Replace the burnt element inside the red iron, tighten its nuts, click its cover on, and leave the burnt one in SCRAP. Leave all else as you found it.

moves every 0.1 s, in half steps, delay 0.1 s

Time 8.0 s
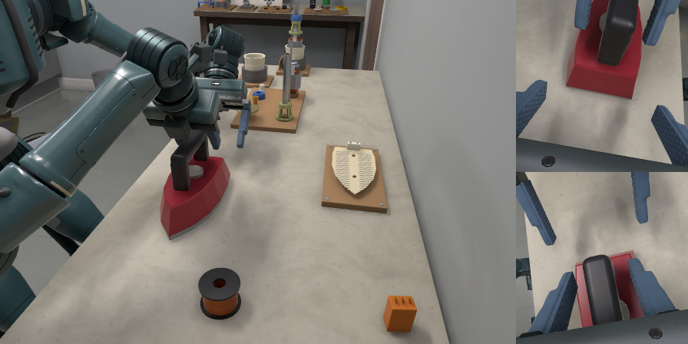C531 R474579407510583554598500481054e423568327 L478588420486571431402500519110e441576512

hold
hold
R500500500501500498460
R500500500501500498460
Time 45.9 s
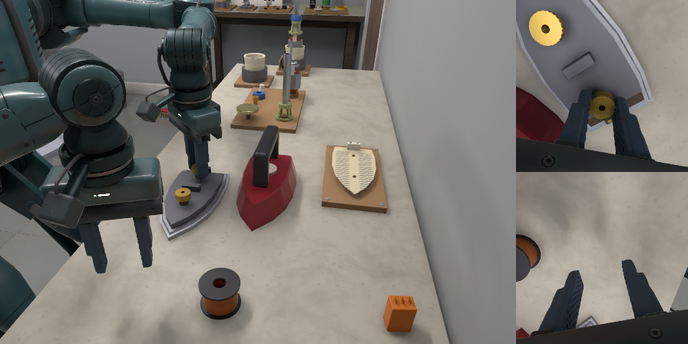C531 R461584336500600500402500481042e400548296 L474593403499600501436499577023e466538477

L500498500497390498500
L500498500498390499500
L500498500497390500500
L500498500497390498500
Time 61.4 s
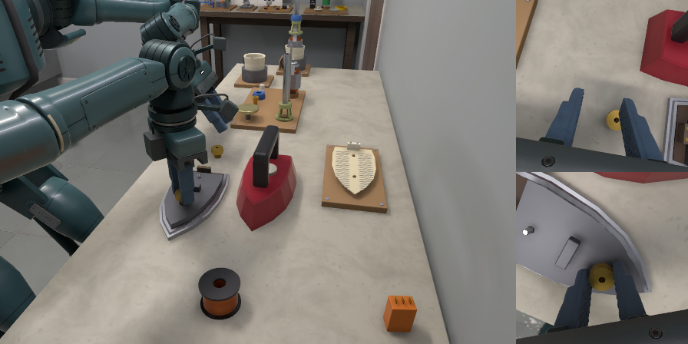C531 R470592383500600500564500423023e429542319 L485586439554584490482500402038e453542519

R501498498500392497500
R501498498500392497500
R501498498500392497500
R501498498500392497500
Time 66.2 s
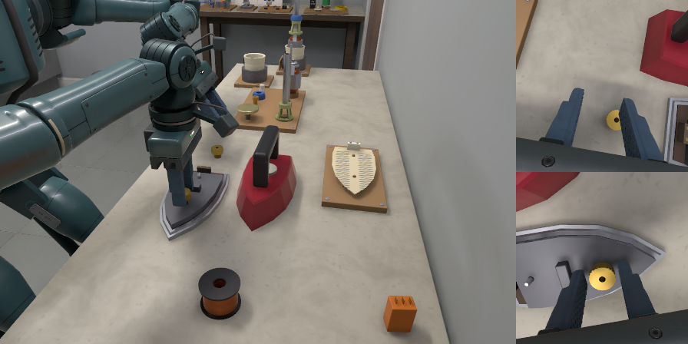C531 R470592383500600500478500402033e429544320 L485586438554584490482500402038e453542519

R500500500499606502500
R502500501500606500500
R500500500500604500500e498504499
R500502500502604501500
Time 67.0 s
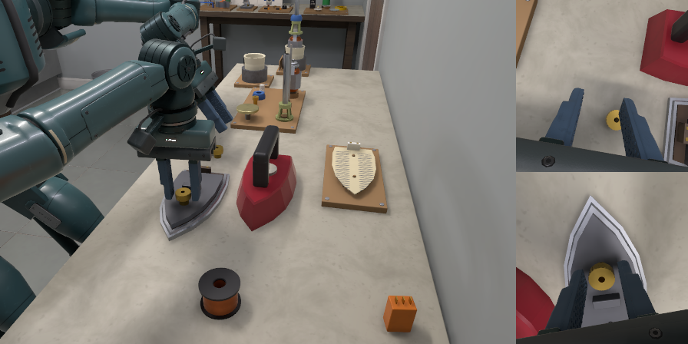C531 R470592383500600500402500518033e428548320 L485586439554584490482500402038e453542519

R500500500500504500500
hold
hold
R500500500500498500466
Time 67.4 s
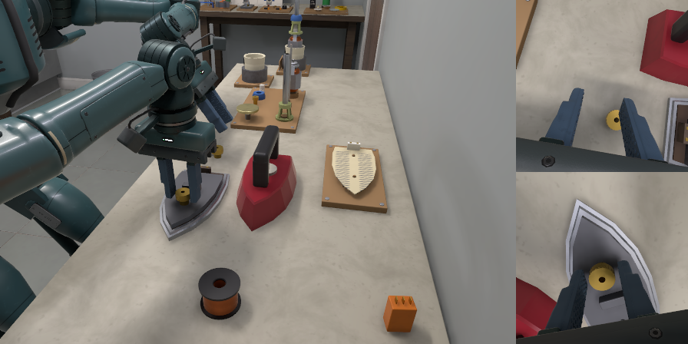C531 R470592383500600500404500529033e428548320 L485586439554584490482500402038e453542519

hold
hold
hold
R500500500500498500500
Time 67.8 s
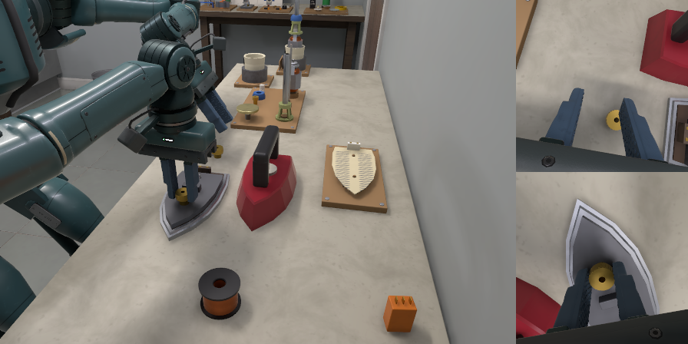C531 R470592383500600500404500528023e428548320 L485586438554584490482500402038e453542519

R500500500500484500500
R500498500500464500500
R500498500500434500500
R500498500498406499500
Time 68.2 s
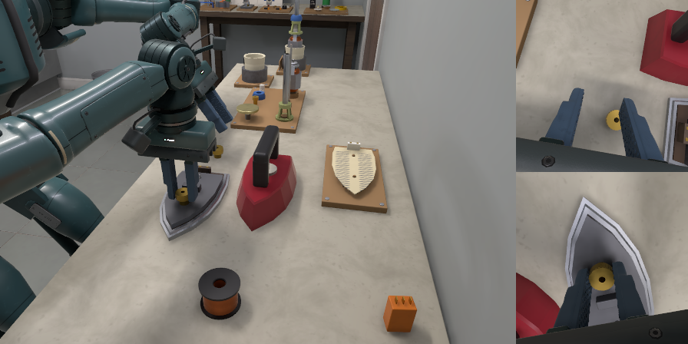C531 R470592383500600500401500515023e428548320 L485586438554584490482500402038e453542519

R500498500500394497500
R500498500500390497500
R500498500501390498500
R500498500501390498500
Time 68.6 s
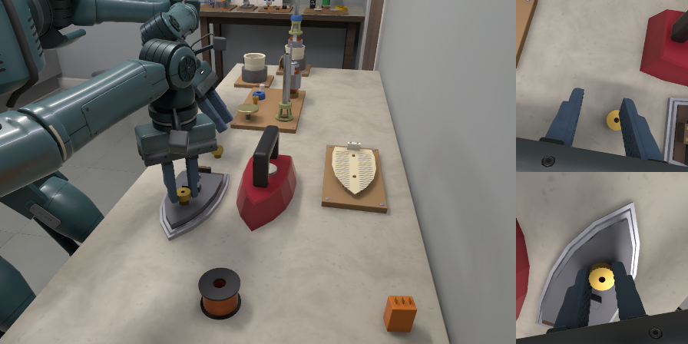C531 R470592382500600500417500445023e429546320 L485586439554584490482500402038e453542519

R500498500501390498500
R500498500501390498500
R500498500501390498500
R500498500502392497500
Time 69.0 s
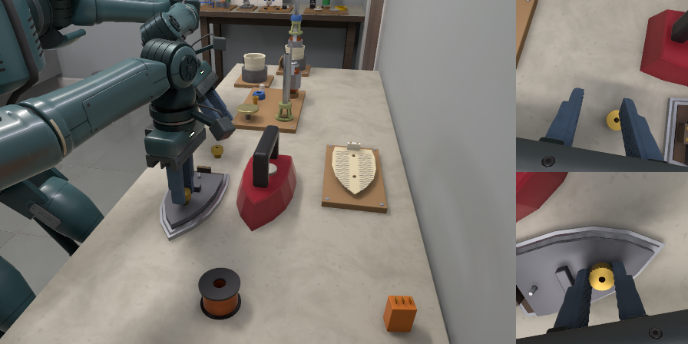C531 R470592382499600499483499401023e429544320 L485586439554584490482500402038e453542519

R500498500502392497500
R500498500501390498500
R500498500501390498500
R500498500501390498500
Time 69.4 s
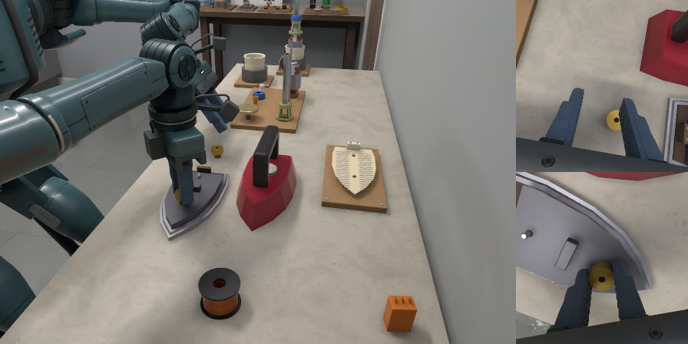C531 R470592383500600500560500420023e429542319 L485586438554584490482500402038e453542519

R500498500500390497500
R500498500500390497500
R500498500500390497500
R500498500500390497500
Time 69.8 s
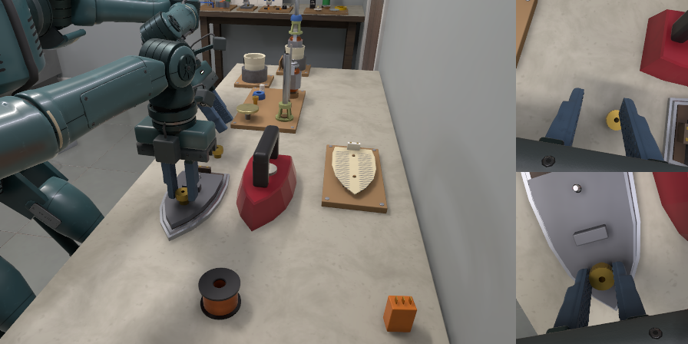C531 R470592383500600500599500488023e429541319 L485586438554584490482500402038e453542519

R500498500500390497500
R500500500500390497500
R500500500501390498500
R500500500501390498500
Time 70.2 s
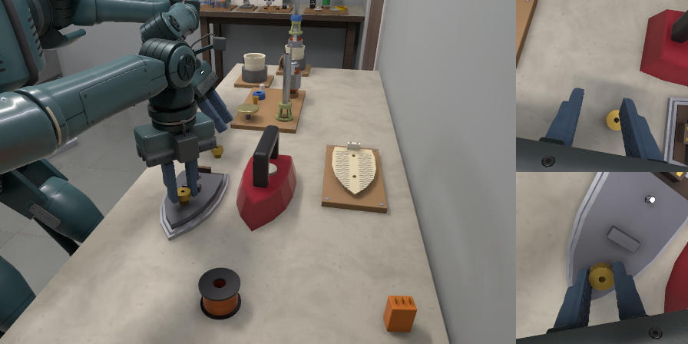C531 R470592382500600500577500564023e429539319 L485586438554584490482500402038e453542519

R500500500501392498500
R500500500501392498500
R500500500501390498500
R500500500501390498500
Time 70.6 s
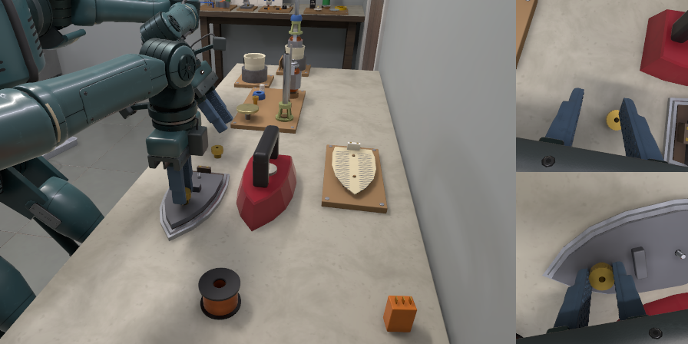C531 R470592382500600500507500600023e429538319 L485586439554584490482500402038e453542519

R502500501501390498500
R502500501501398498500
R502500501501434498500
hold
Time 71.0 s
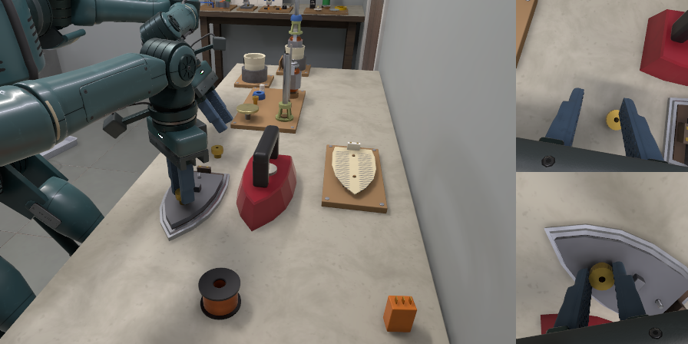C531 R470592382499600500434500575023e429537319 L485586438554584490482500402038e453542519

hold
hold
R500500500501500498511
hold
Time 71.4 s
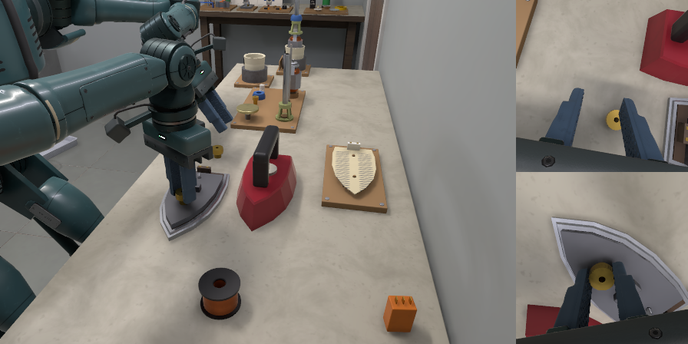C531 R470592382500600500426500567023e429537319 L485586438554584490482500402038e453542519

hold
hold
R500500500500526500500
R500500500500570500500e502494501
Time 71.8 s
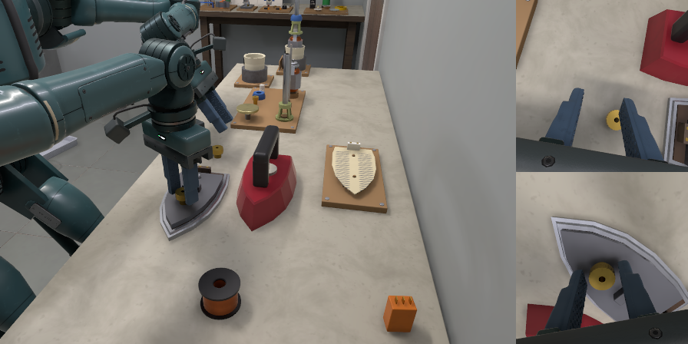C531 R470592382500600500428500569034e429537319 L485586439554584490482500402038e453542519

R500500500502600501500
R500500500502610501500
R500500500500612503500
R500500500499612502500
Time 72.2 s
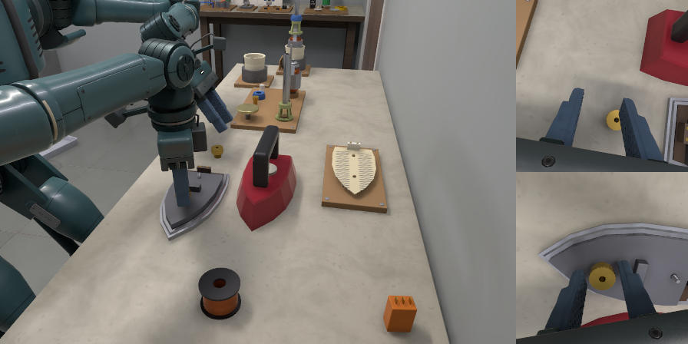C531 R470592382500600500491500600034e429537318 L485586438554584490482500402038e453542519

R500500500499612502500
R500500500502612501500
R500500500502612501500
R500500500499612502500
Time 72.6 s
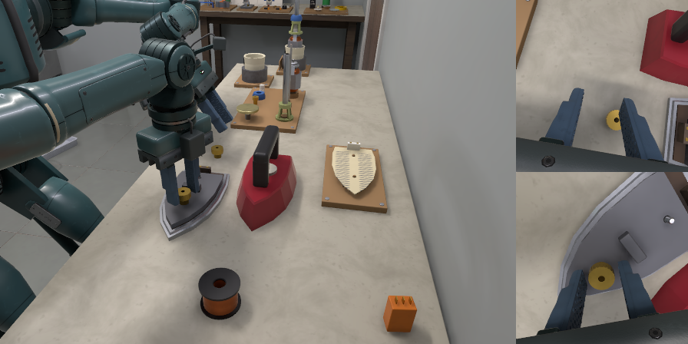C531 R470591382500600500568500574034e429538319 L485586438554584490482500402038e453542519

R499500502499614502500
R500500500500614500500
R501500498500612500500
R500500500502612501500
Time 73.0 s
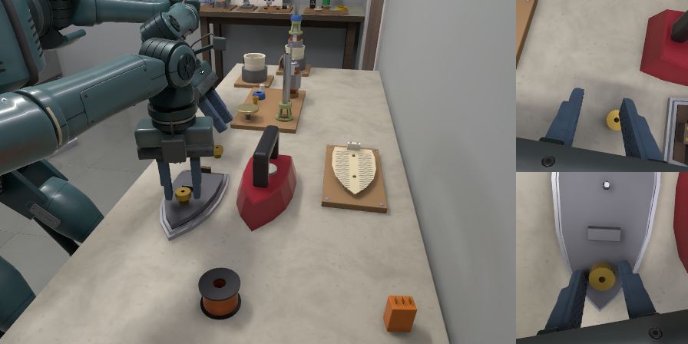C531 R470591382500600499600500499034e429540319 L485586438554584490482500402038e453542519

R499500502502612501500
R498500499499612502500
R500500500499612502500
R500500500500612500500
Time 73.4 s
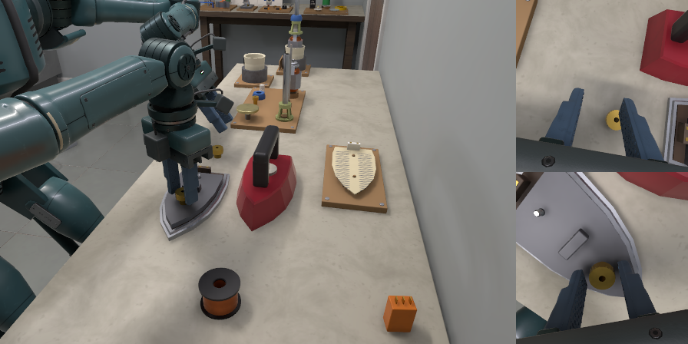C531 R470591382500600499567500426034e429542319 L485586438554584490482500402038e453542519

R500500500500612500500
R500502500502612501500
R500502500500612503500
R501500498499614502500e498502499
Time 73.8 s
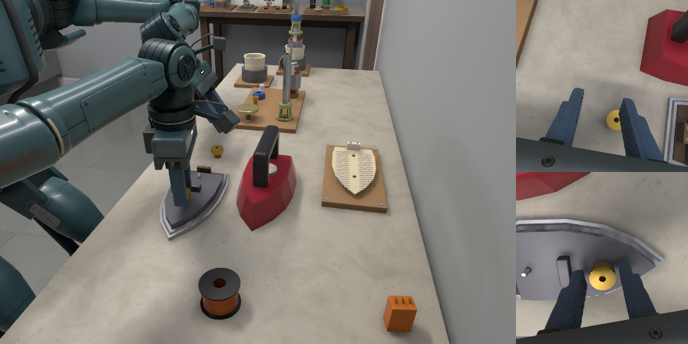C531 R470592383500600500490500400034e429544319 L485586439554584490482500402038e453542519

R500500500499612502500
R500500500500612500500
R500500500500612500500
R500500500502612501500
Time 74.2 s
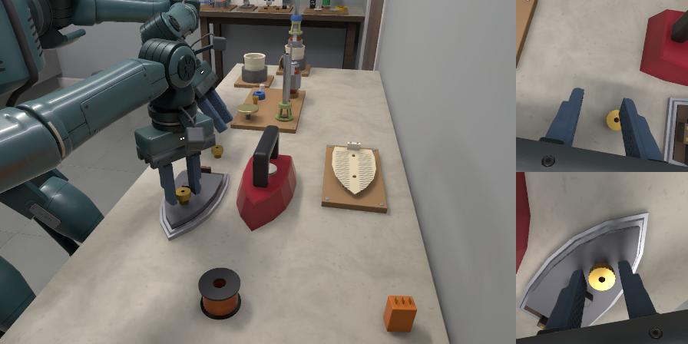C531 R470592382500600500420500440034e429545320 L485586438554584490482500402038e453542519

R500500500500612503500
R500500500500614503500
R500500500500588500500
R500500500500542500500
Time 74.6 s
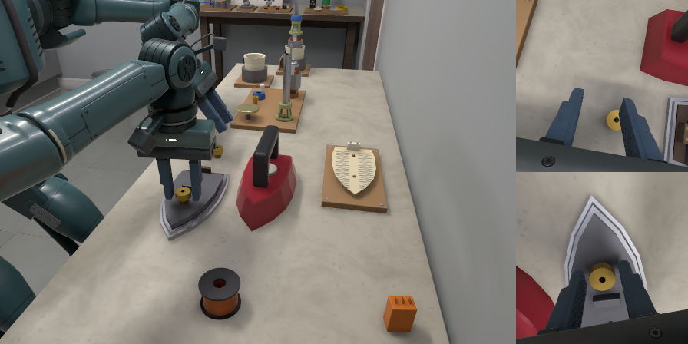C531 R470591383500600501402500518034e428547320 L485586439554584490482500402038e453542519

hold
hold
R500500500500500500466
hold
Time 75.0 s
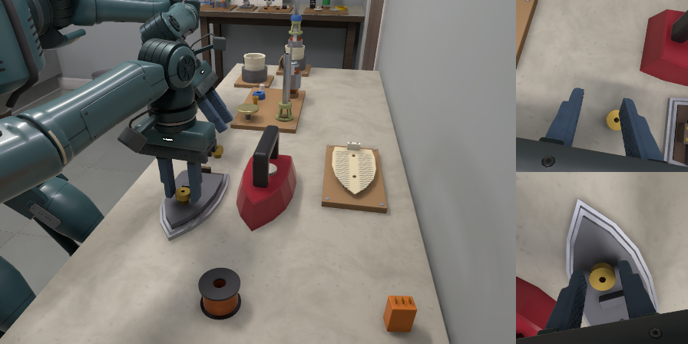C531 R470592382500600501404500528034e428548320 L485586439554584490482500402038e453542519

hold
R500500500
R500500500500498500500
R500500500500484500500
